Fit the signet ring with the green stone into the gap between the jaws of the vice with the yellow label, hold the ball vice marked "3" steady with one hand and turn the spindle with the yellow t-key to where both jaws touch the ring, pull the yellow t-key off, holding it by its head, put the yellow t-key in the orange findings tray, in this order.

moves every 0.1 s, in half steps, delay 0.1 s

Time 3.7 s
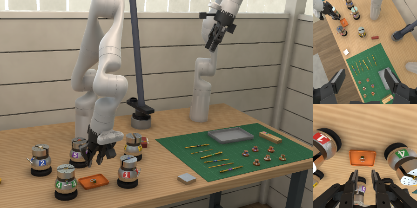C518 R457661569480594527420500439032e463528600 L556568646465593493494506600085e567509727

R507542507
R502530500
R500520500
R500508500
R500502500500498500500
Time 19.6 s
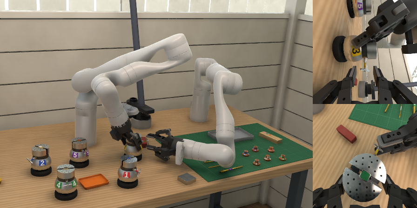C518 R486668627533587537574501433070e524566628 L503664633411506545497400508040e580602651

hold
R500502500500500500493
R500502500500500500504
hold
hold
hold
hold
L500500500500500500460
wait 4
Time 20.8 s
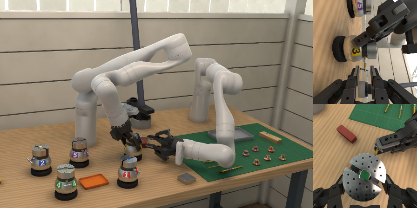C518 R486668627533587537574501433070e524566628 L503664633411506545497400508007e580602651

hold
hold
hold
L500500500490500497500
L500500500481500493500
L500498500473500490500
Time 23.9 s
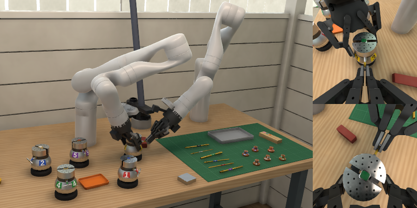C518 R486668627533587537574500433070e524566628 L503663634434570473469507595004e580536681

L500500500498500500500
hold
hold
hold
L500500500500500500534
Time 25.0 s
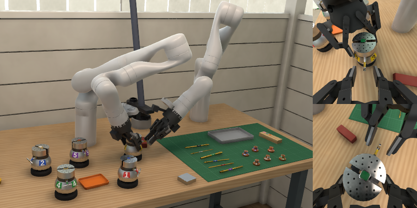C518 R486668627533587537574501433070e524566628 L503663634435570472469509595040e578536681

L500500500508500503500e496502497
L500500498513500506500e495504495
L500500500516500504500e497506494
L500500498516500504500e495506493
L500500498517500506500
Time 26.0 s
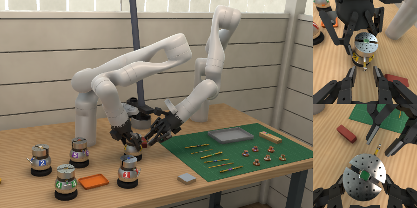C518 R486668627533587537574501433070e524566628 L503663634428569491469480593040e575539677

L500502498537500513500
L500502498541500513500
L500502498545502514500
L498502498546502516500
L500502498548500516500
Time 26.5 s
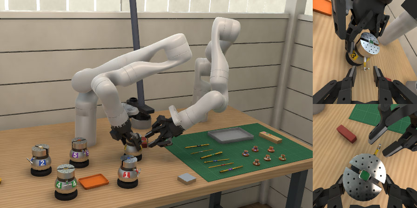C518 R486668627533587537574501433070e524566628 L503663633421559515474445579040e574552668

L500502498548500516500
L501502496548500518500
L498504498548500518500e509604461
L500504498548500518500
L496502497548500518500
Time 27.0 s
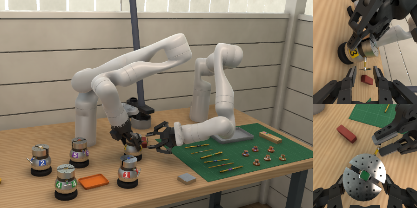C518 R486668627533587537574501433070e524566628 L503664633414535537484412546040e577577656

L500502498546498518500
L498500498536498515500
L498500498525500511500
L498498498513500508500
hold
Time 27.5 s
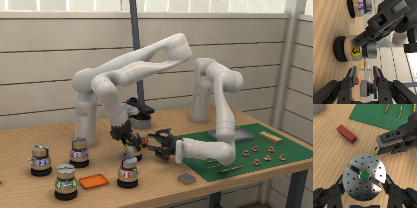C518 R486668627533587537574501433070e524566628 L503664633411508545496401510040e580601651

hold
hold
L498500500500498500483
hold
hold
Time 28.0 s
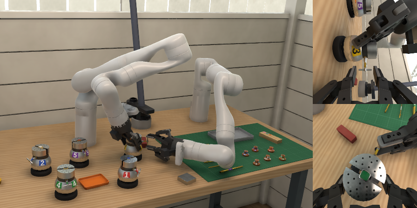C518 R486668627533587537574501433070e524566628 L503664633411506545497400508039e580603651

hold
hold
L500500498500500500493
L500500500500500500504
hold
hold
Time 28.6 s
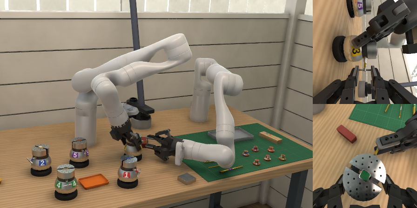C518 R486668627533587537574501433070e524566628 L503664633411506545497400508029e580602651

hold
hold
L500500498490500497500
L500500500481500493500
L500498500473500490500
L500498500467500490500
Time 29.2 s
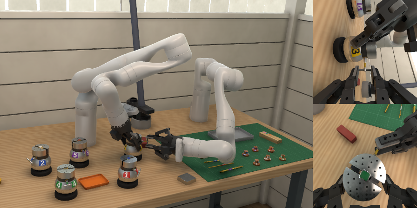C518 R486668627533587537574501433070e524566628 L503664633411513544494402518029e580598651

L500498500465500487500
L500498500467502488500e482428516
L500498500467502490500
L500498500465500489500
L500498500467500490500
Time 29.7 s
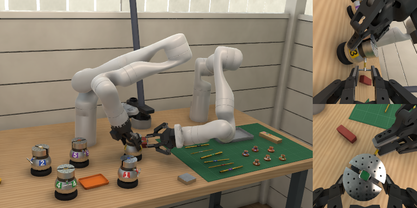C518 R486668627533587537574501433070e524566628 L503663633414537535483414549029e577577655

L498498500467502488500
L498498500467502488500
L498498500467502490500
L498498500467502490500
L498498500467500490500
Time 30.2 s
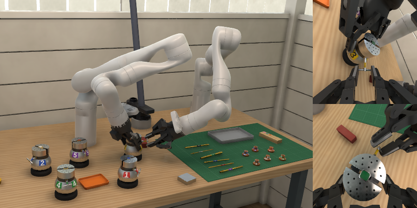C518 R486668627533587537574501433070e524566628 L503663633420557518474440575029e575555666

L498498502467500490500e489448535
L498498502467502490500e489452535
L498498502467502490500e496456534
L498498502467502490500
L498498502467502490500
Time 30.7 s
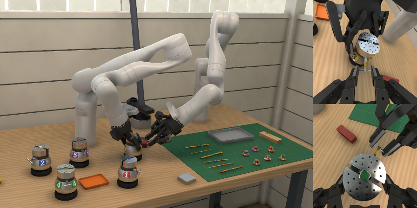C518 R486668627533587537574501433070e524566628 L503663633426568499469468589029e573544674

L498498502469502490500e521476525
L498498502475502493500
L498498502481502493500
L498498500483502494500
L498498502482502496500
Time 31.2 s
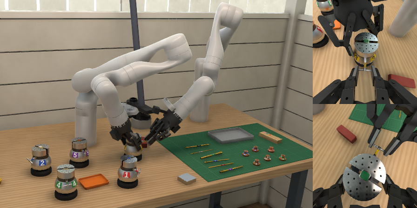C518 R486668627533587537574500433070e524566628 L502663633433572481468495595029e578537680

L500500502486500496500
L500500502488500496500
L500500502488502496500e502498502
Le494498501
L500500502498502500500
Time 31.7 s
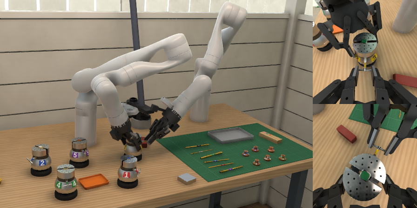C518 R486668627533587537574500433070e524566628 L502663633436571472468508594029e582536681

hold
hold
L500500502500500500511
hold
hold
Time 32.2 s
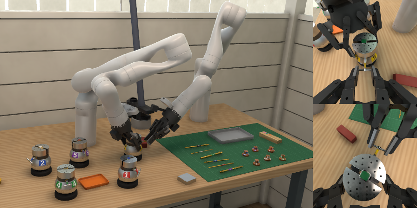C518 R486668627533587537574500433070e524566628 L502663634436571471468509594029e581536681

hold
hold
L500500498504500503500
L500500498510500503500e501504496
L500500498512500504500e492502497
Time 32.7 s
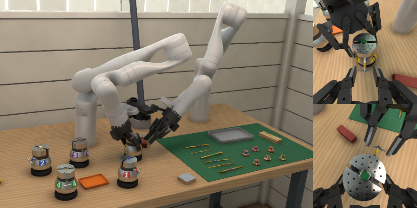C518 R486668627533587537574501433070e524566628 L502663634435571473468506595040e581536681

L500500498512500504500e492502497
L500500500515500506500
L500502498517500506500
L500502500519502507500
L500502500519502507500
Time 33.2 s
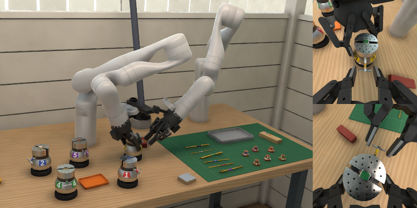C518 R486668627533587537574501433070e524566628 L502662633431571483468491594040e579537680

L500500500519500507500
L498500498525500507500
L500502498531500510500
L500502500537500513500
L501502496541500513500
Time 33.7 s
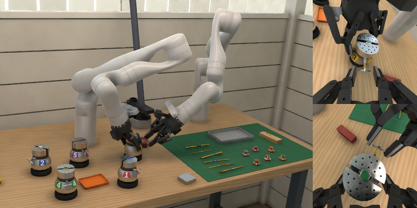C518 R486668627533587537574501433070e524566628 L502663633426567501470466589040e576542675

L501502496544502516500
L500502498546502516500
L500502498548500516500
L498502498548500518500
L500504498548500518500
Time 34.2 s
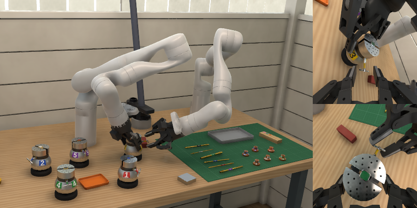C518 R486668627533587537574501433070e524566628 L502663633418550527478427565040e577560663

L500502498548500518500e507602461
L498502498548500518500
L496504497548500518500
L496502497546498518500
L498502498538498515500
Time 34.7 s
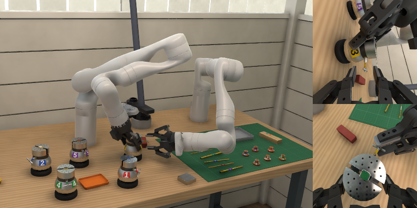C518 R486668627533587537574501433070e524566628 L503664633412517544492403521040e580594652

L498500498527498512500
L498498498513498508500
hold
hold
hold
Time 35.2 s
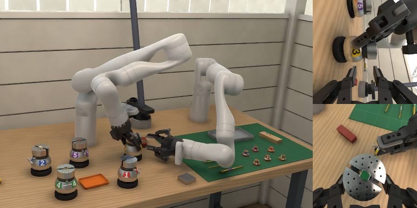C518 R486668627533587537574501433070e524566628 L503664632411507545497400509040e581602651

L500500500500500500460
hold
hold
hold
hold
hold
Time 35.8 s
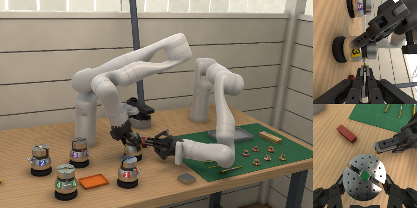C518 R486668627533587537574501433070e524566628 L503664632411507545497400509004e581602651

hold
hold
L498500500492500497500
L498500500481500493500
L498500500473500490500
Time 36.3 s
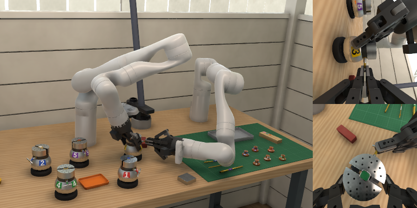C518 R486668627533587537574501433070e524566628 L503664632411510545496401513004e581601651

L498500500469500490500
L498498502465500489500
L498498502465500487500
L498498502465500487500
L498500500465502489500e483430522
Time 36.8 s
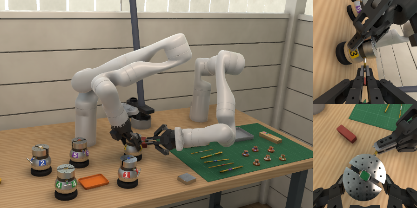C518 R486668627533587537574501433070e524566628 L503663632413532537485411543004e580581654

L498500502467502490500
L498498502467502488500
L498498502467500488500
L498500502467500490500
L498500502467502490500
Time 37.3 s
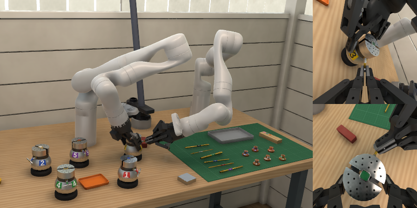C518 R486668627533587537574501433070e524566628 L502663633418552523476432569004e577562662

L498498502467502490500
L498498502467500490500
L498498502467500490500
L498498502467502490500
L498498502467502490500e496460532
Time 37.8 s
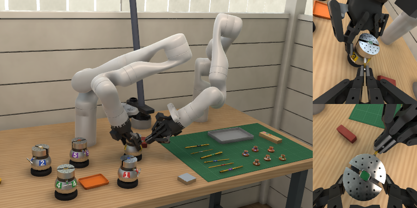C518 R486668627533587537574501433070e524566628 L502663633425566501470464589004e577544673

L498500502467500490500e500466528
L498500502469500490500e521476523
L498498502475502491500e528488516
L498500502481502493500
L498500502482500496500
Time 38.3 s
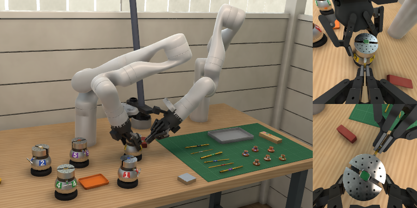C518 R486668627533587537574500433070e524566628 L502663633432571482468493595004e581538680

L498500502484500496500
L498500502486502496500
L498500502490502497500
L498500502492502499500e506502501
L498500502492502499500
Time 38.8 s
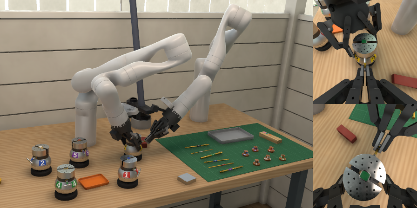C518 R486668627533587537574500433070e524566628 L502662634435571474468505595004e587539680

R502502500500500500500 L498500502494500499500
hold
hold
hold
L498500502500502500534
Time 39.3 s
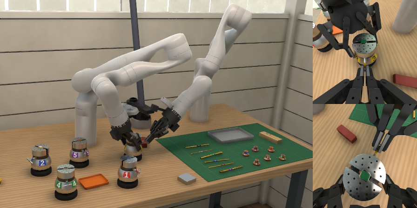C518 R486668627533587537574500433070e524566628 L502663634435571471468509594004e586538680

hold
hold
hold
hold
L502500498
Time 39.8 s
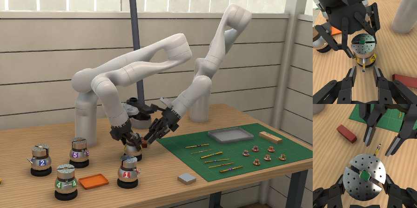C518 R486668627533587537574501433070e524566628 L502662634435571472469509595040e586538680

L500500498504500503500
L500500498508500503500
L500500498510500503500
L500500498510500503500
L500500500510500503500
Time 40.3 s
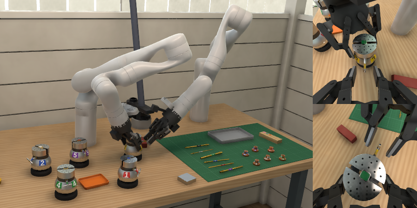C518 R486668627533587537574501433070e524566628 L502662634433571476469503595040e587539680

L500498498512500504500
L500500500517500506500
L500500500519500507500
L502502500520500505500
L500502500519500507500
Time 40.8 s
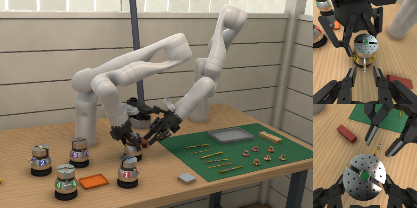C518 R486668627533587537574501433070e524566628 L502662634430570486469487594040e582539679

L500502500525500509500
L500502498531500510500
L501500496535502511500
L500502500541502513500
L500502498544500516500
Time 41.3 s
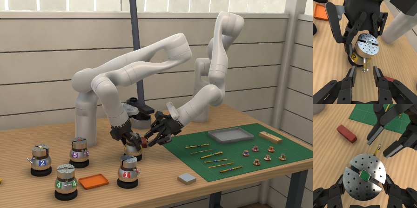C518 R486668627533587537574501433070e524566628 L502662633423563508472455585040e578548671

L500504498546500516500
L500504498546500516500
L498502498548500516500
L500502498548500518500
L500502498548500518500
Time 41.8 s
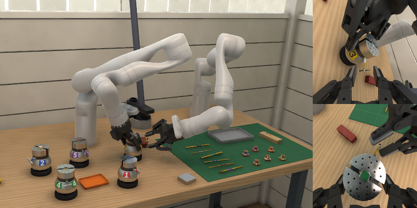C518 R486668627533587537574501433070e524566628 L502663633416545531479422558040e579565661

L500504498548500518500
L498502498548500518500
L498502498546500518500e503606478
L498500498538500515500
L496502499529500512500
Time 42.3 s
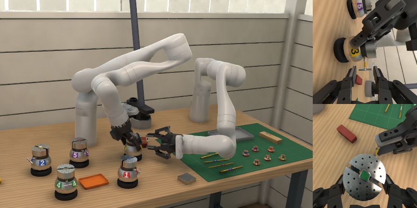C518 R486668627533587537574501433070e524566628 L503664633412515544493402518040e582593652

L496500497515498508500
hold
hold
hold
L500500500500500502482
hold
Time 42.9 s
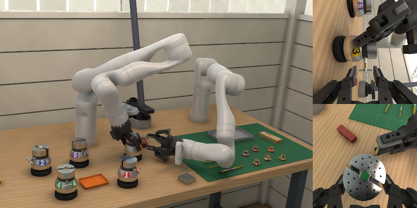C518 R486668627533587537574501433070e524566628 L503664633411507545497400508040e582602651

hold
hold
hold
hold
L498500500500500498492
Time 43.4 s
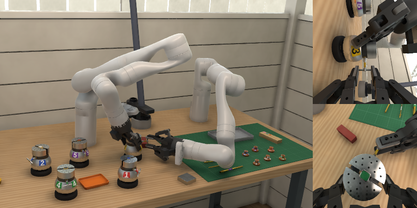C518 R486668627533587538574501433070e524566628 L503664633411506545498400508029e582603651

hold
hold
L498500500496500499500
L498500500492500497500
L498500500485498494500
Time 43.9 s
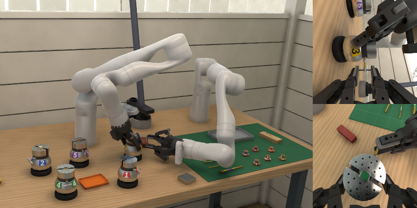C518 R486668627533587538574501433070e524566628 L503664633411508545497401510029e582602651

L498500500477498493500
L500500500471500490500
L500500500469502490500
L498500500467500490500
L498500500467500490500
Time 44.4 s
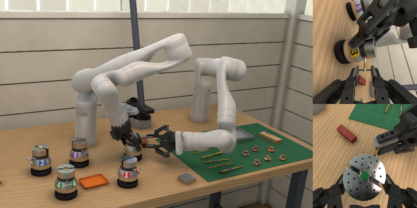C518 R486668627533587538574501433070e524566628 L503663633412525541489407534029e582588653

L498500500467500488500
L498500500467500488500e485428524
L498500500465500489500
L498500500465500489500
L498498500467500488500
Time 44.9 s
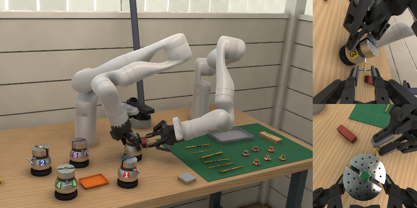C518 R486668627533587538574501433070e524566628 L503663633416548526478427565029e580564661

L498498500467500488500
L498498500467502490500
L498498500467502490500
L498498500467500490500
L498498500467500490500
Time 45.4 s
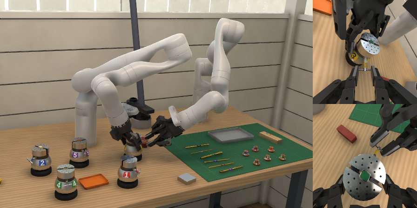C518 R486668627533587538574501433070e524566628 L503663633422562510472452583029e578551669

L498498500469502492500e500462528
L498498500467502492500
L498498500469500490500
L498498500471500490500e528482520
L498498500475502493500e545498512
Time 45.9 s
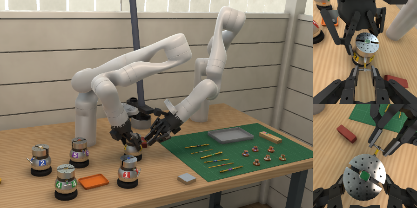C518 R486668627533587538574501433070e524566628 L502663633430570488468483593029e580540677

L498500500478502495500e552508505
L498500500482500496500e561520498
L498504502484500496500e574536491
L496510503488502496500e583558481
L494512503492502499500e592578476
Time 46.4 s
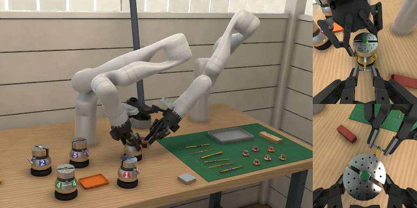C518 R486668627533587537574500433070e524566628 L502663633435571474467505594029e600547678

L496506503494502499500e591588480
L498500502494502501500e585590485
L499500506494502501500e560570490
L499502506494502499500e535548493
L499502504494502499500e523536495
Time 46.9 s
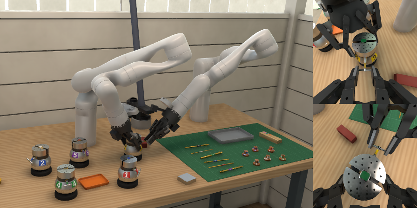C518 R486668627533587537574500433070e524566628 L502663634437571469468513594029e619566674

L500500502492502499500e519534494
L500502502486500496500e519546490
L500502502480500495500
L500500500478502495500
L498500500479502493500
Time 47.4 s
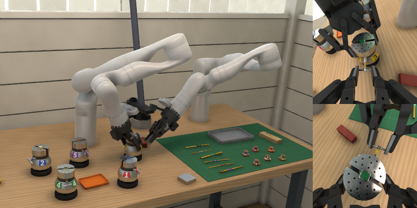C518 R486668627533587537574500433070e524566628 L502663634439568459468526591029e623577672

L498500500479502493500
L498500500483502494500
L498500500490502497500e495520491
L498500500496500499500
L498500500498500500500
